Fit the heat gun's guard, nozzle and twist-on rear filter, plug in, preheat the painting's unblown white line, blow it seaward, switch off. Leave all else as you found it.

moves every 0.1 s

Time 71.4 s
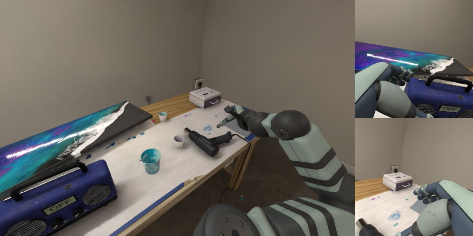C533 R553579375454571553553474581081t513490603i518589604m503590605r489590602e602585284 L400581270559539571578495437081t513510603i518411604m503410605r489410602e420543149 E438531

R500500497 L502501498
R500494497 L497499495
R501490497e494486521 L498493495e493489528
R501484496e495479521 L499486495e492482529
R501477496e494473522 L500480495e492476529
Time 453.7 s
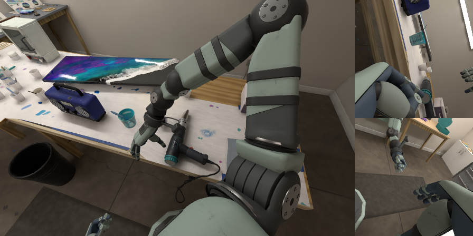C553 R479618306515597482410506456081t513489603i518589604m503590605r489590602e540525321 L444650258576459551532455416000t518463568i514460605m505463562r491466555e398612165 E462552

hold
hold
hold
hold
hold
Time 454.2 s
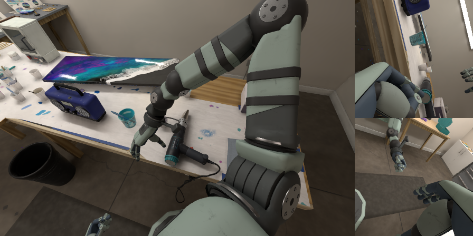C553 R480618306515597482410506456081t513489603i518589604m503590605r489590602e540525321 L444650258576459551532455416000t518463568i514460605m505463562r491466555e398611165 E462552

hold
hold
hold
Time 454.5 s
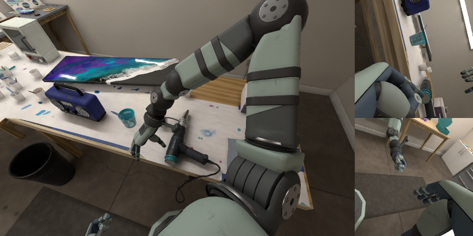C553 R480618306515597482410506456081t513489603i518589604m503590605r489590602e540525321 L444650258576459551532455416000t518463568i514460605m505463562r491466555e398611165 E462552

hold
hold
hold
hold
hold
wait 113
done
